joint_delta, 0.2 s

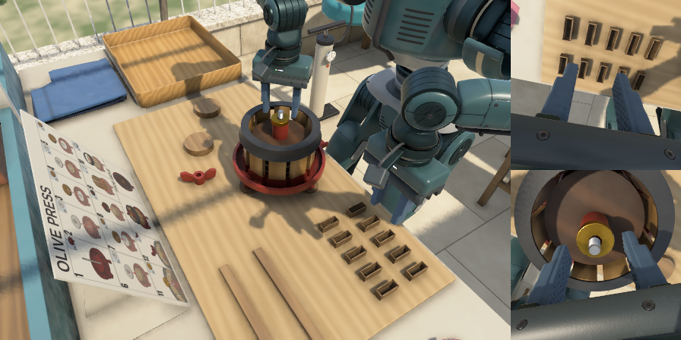R joints 106 17 -102 104 -77 80 41, 396 -11 219, 0 0 -100, 67 -74 0, 52. L joints 115 68 -113 116 -82 87 46, 398 309 224, 0 1 -100, -1 -100 -1, 36. Torso joints 423. Base. Camera 768 524 694, -35 -61 -71, -86 51 -1

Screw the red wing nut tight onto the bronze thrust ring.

R511511519464522532412498 L500499500500500500500500 B500500500
